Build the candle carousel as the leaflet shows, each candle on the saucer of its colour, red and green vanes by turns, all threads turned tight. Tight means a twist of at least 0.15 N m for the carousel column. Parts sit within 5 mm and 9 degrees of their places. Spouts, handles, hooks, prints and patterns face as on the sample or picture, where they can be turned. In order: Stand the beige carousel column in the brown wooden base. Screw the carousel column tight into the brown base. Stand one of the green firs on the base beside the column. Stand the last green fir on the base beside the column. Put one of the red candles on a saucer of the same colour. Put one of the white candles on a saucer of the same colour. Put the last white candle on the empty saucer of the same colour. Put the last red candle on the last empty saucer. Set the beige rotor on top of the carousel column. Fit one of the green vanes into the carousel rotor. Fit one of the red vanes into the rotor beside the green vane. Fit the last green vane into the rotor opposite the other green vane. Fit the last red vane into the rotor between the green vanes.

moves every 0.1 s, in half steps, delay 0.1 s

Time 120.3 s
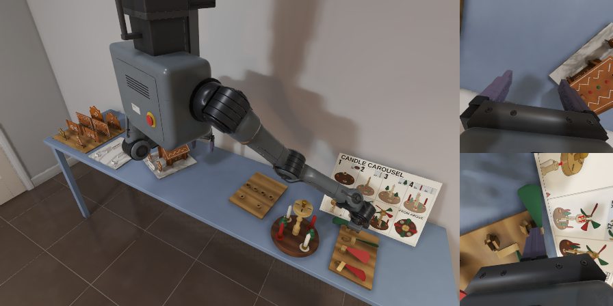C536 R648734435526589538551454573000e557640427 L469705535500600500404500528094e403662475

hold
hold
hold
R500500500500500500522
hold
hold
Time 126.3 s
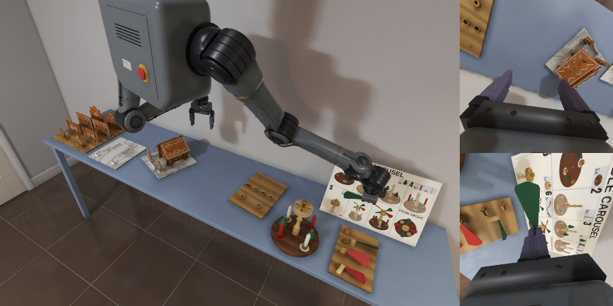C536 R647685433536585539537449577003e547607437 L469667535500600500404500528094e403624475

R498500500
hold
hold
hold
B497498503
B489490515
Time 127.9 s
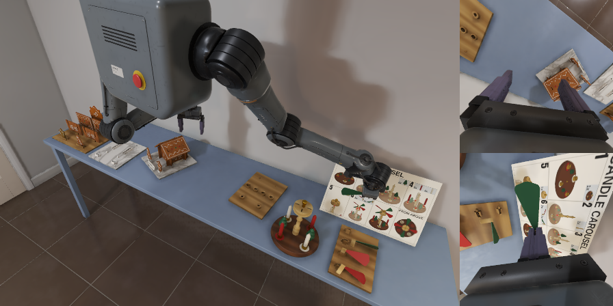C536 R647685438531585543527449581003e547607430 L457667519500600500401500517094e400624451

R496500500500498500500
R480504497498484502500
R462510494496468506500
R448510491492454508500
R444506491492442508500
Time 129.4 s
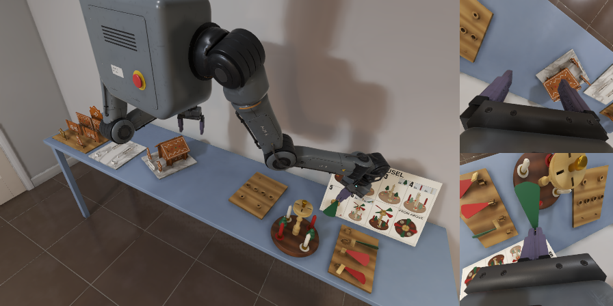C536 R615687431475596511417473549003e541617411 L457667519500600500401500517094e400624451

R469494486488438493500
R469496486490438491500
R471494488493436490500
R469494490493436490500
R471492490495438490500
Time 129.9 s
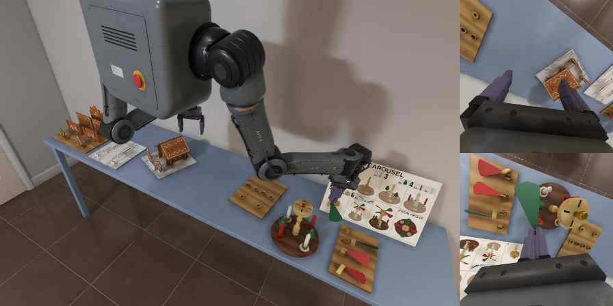C536 R606685427485598488402484493003e531623403 L457667519500600500401500517094e400624451

R471492488495438488500
R471492490497436488500
R469490490499436488500
R466488492501436488500
R462488492503438488500
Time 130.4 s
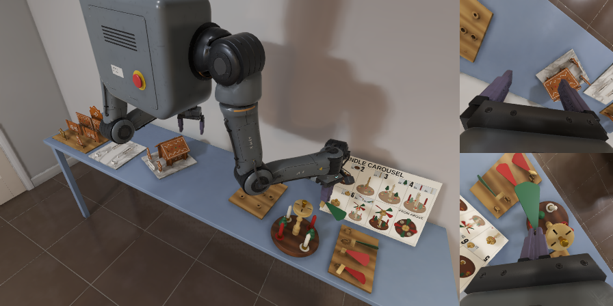C536 R597682425507598482423494437003e518626391 L457667519500600500401500517094e400624451

R458486494505442488500
R458486494505448490500
R464494494502466494500
R472502496500484498500
R486502497
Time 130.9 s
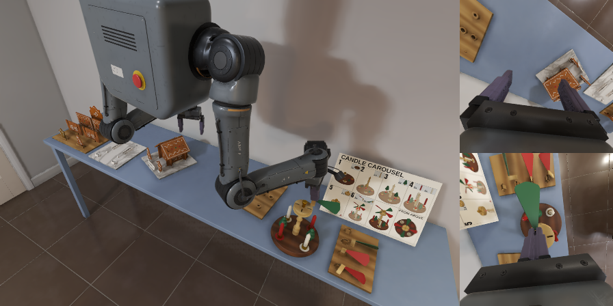C536 R587680423520598490453501412003e507626379 L457667518500600500401500517094e400624451

hold
hold
hold
R500502500
R500506500
R500508500
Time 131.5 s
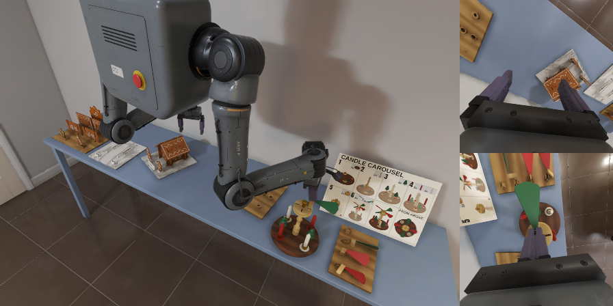C536 R586680423520598490453501412003e507625378 L457667519500600500401500517094e400624451

R500508500500502498500
R500510500
R500510500
R500508500
R500510500
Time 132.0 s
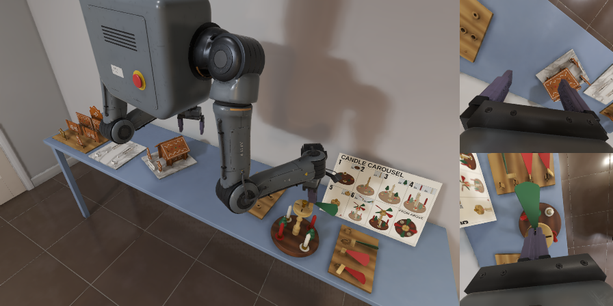C536 R587683423520597490452501412003e509625375 L457667519500600500401500517094e400624451

R500512498
R500512500
R500512500
R500514500
R500514500
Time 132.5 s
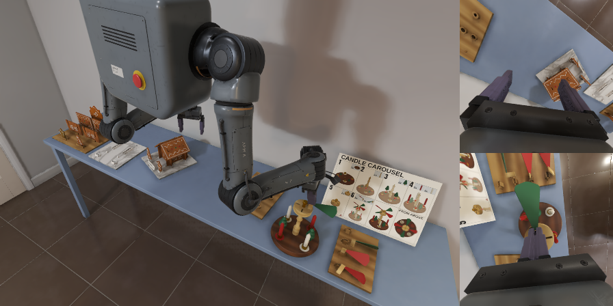C536 R587685423520597490452501412003e511624372 L457667519500600500401500517094e400624451

R500516500
R500516498
R500516498
R500500500
hold
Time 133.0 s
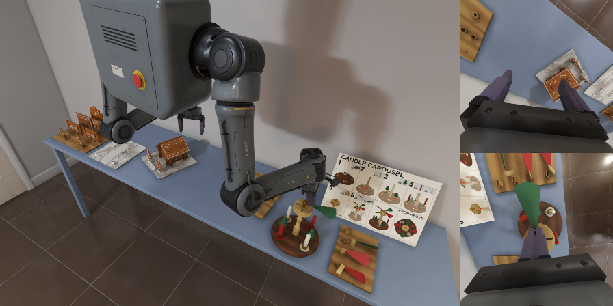C536 R587687423520598490452501412003e512623371 L457667519500600500401500517094e400624451

hold
hold
hold
hold
R502504500
R502510498
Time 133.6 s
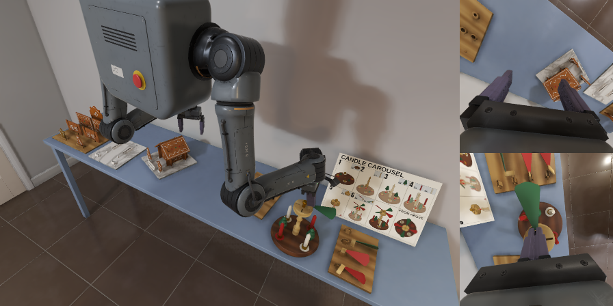C536 R587687423520597490452501412003e513623371 L457667519500600500401500517094e400624451

R500516498
R500518498
R500516498
hold
hold
R500508498
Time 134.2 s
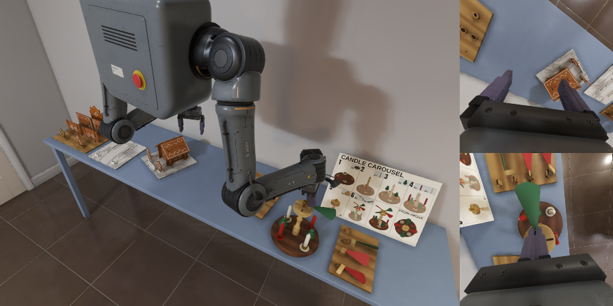C536 R587688423520598490452501412003e513623371 L457667519500600500401500517094e400624451

R498502500500498498500
R502500504500474498500
R503500510500448500500
R503500514500434500500
R503500516500428500500
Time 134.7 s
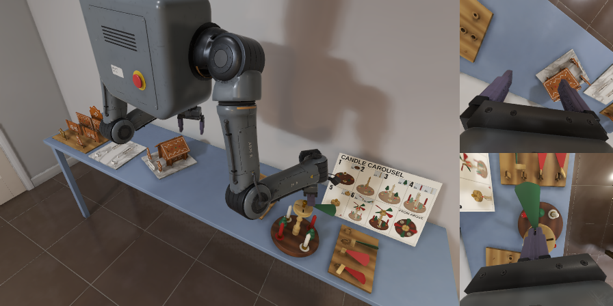C536 R587688426523597499491501400003e518620365 L457667519500600500401500517094e400624451

R499500516500428500500e542476468
R497500516500428500500e542474468
R495500516500426500500e546470469
R493500514500426500500e546470473
R491500514500426500500e543472478
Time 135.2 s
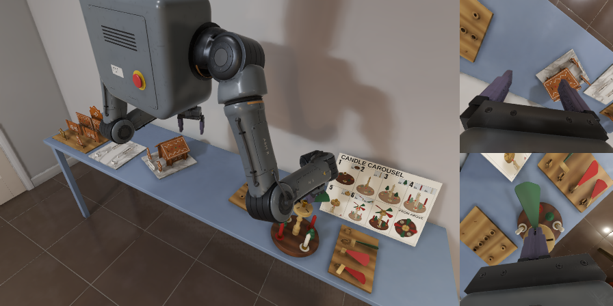C536 R586688430519597513552501414003e530613356 L457667519500600500401500517094e400624451

R489500511500428502500e543472484
R489500509500438502500e537476490
R492500506500450500513e528482494
R496500504500472500500
R498500500500490500500
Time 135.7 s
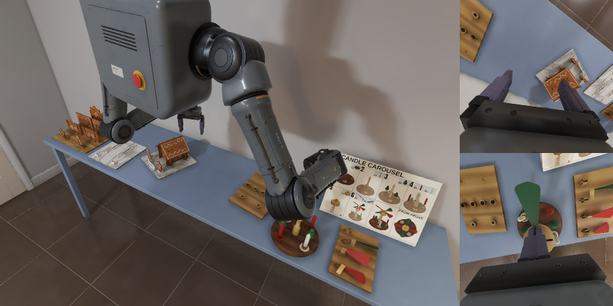C536 R584688432510597520587501451003e539607354 L457667519500600500401500517094e400624451

hold
R500500500
hold
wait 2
R502476500500502500506
R504456498500506500500
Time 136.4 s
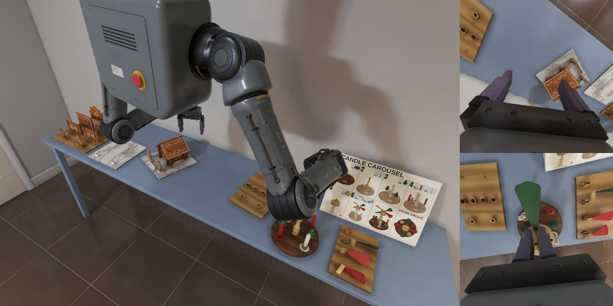C536 R584686432510597520588501452016e540607353 L457667519500600500401500517094e400624451

R519462489500512500500
R533482478502522500500
R552504467502538498500e488504495
R567524458502552496500e480512501
R565538458502560496500e480516507
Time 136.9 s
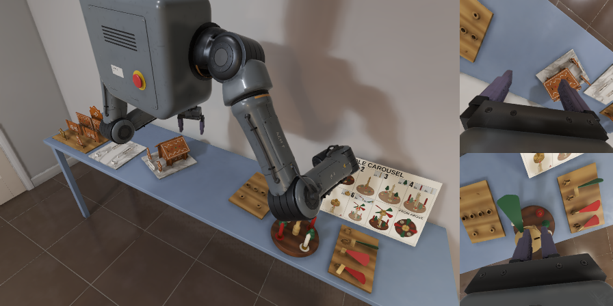C536 R595683425517597518570501429022e539607352 L457667519500600500401500517094e400624451

R560540459500564496500e479518513
R556542463500564494500e481520519
R552544465500564494500e485520521
R548546465500564494500e491520526
R548548467498562494500e496518532
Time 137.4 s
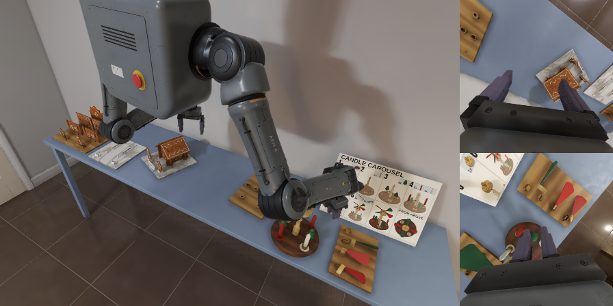C536 R610695414528596505516500401022e535612358 L457667519500600500401500517094e400624451

R546554467498562494500
R546558467498564494500
R546566465496562494500
R546572467496558496500
R535566476498540496500
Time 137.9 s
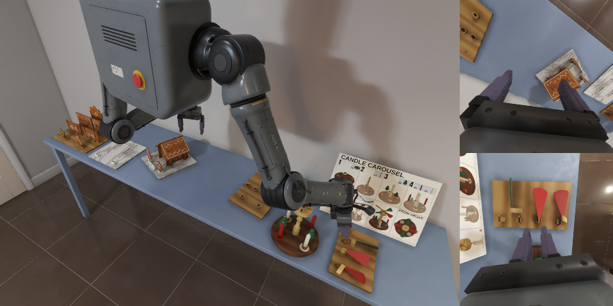C536 R623713404529595485459498409022e541615373 L457667519500600500401500517094e400624451

R523552485498522496500
R509530490
hold
R500500500500500500500
hold
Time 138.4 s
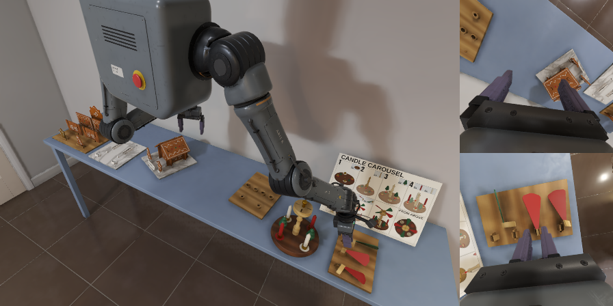C536 R626720402528594482450498413022e545615380 L457667519500600500401500517094e400624451

R502504500
R500522500
R500538500
R500540502498500500500
R500532500498500500478
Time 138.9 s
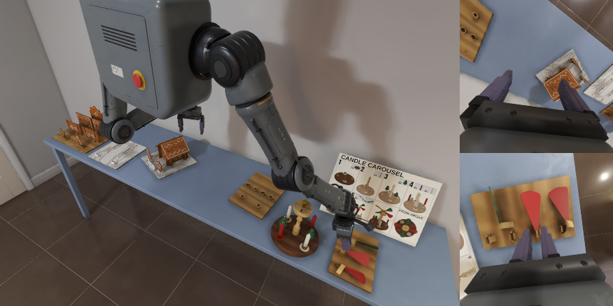C536 R626727402528594481450498414022e549614388 L457667519500600500401500517094e400624451

R500520500500500500500
hold
hold
R500500500
hold
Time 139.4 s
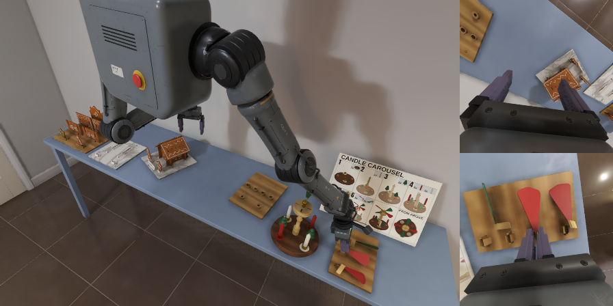C536 R626729402528594481450498414003e550613392 L457667519500600500401500517094e400624451

hold
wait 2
R502472502
R502440502e464514428
R496428500
R486428507
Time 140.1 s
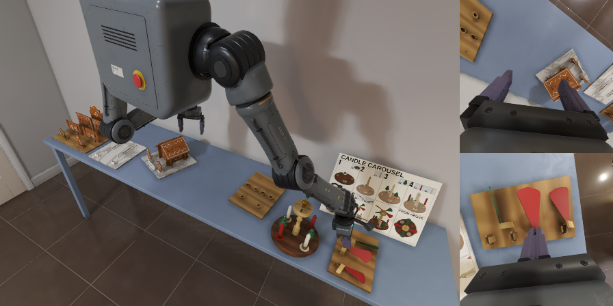C536 R626721402528594481450498414003e544615380 L457667518500600500401500517094e400624451

R463422522
R440418531500498498500
R424420538500498496500
R418422541500498498500e432512464
R417424543500498498500e435510474
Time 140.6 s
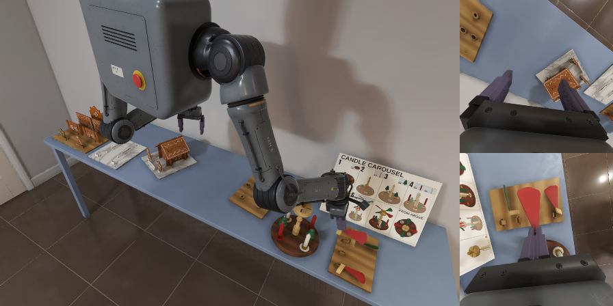C536 R610696411531593482451499413003e528618365 L457667518500600500401500517094e400624451

R417426543500498498500
R418432541500498498500
R424442538
R442466529500500500500
R465490520
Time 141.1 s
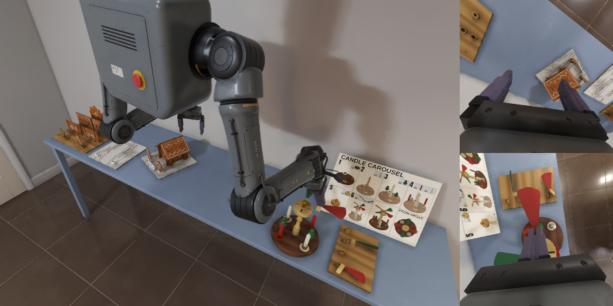C536 R590680421533593483453501412003e517618360 L457667519500600500401500517094e400624451

R483502509
hold
hold
R500500500
hold
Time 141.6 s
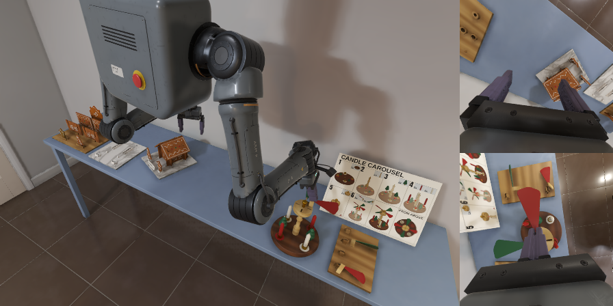C536 R587680423533593483453501412003e517618360 L457667519500600500401500517094e400624451

R500502500
R500508500500502500500
R500510500500504500500
R500508498500504500500
R498508498
R498508498500502500500
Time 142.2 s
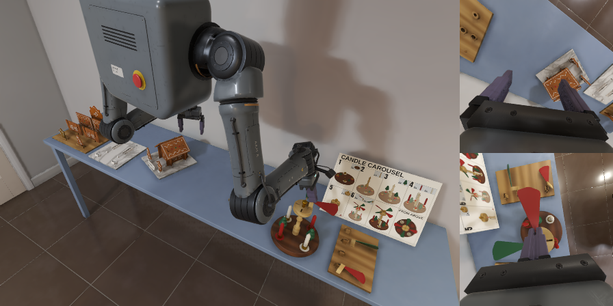C536 R587682423532593482450501413003e518618360 L457667519500600500401500517094e400624451

R500510500
R500510500500502502500
R500510500
R500512500500500500500
R500512500
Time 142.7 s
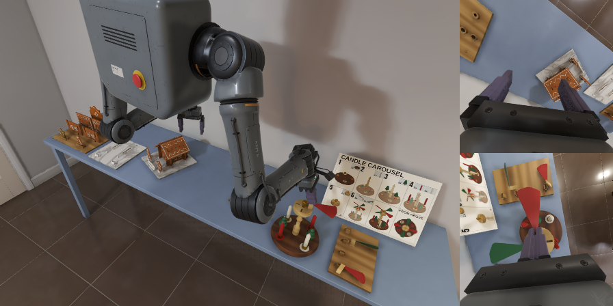C536 R587685423532593481449500414003e519618360 L457667519500600500401500517094e400624451

R500512500
R500514500
R500514500
R500514500
R500514498
